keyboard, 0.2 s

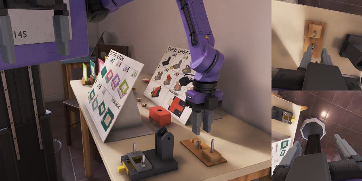R -177 56 415, 0 100 0, -61 0 -79, 94. L 198 323 634, 0 100 -1, -94 0 -34, 28. Base. Camera 1190, 0 30 95, 100 1 0

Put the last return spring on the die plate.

L> d2 f10 w12
